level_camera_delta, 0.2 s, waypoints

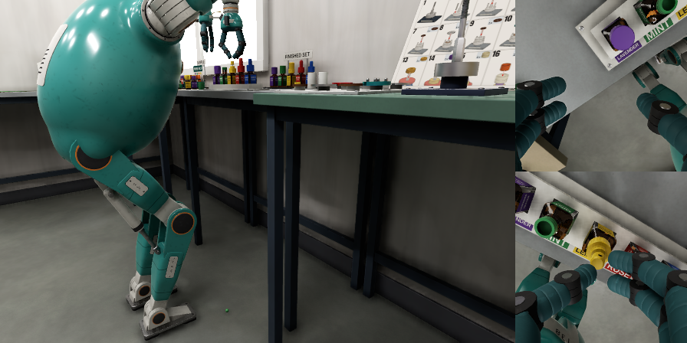R -97 -111 1282, 0 100 0, 93 0 -37, 9, tips 0 -12 144, 12 14 145, -12 13 145. L -214 -154 1410, 0 100 0, -7 0 -100, 60, tips 0 40 146, 12 -37 147, -12 -38 147. Base. Camera 883, 0 28 96, 100 2 0

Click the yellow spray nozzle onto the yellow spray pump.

R499500498500492500499t500501502i500499501m500499501 L500500500500500500501t500500500i500500500m500500500 B500500500
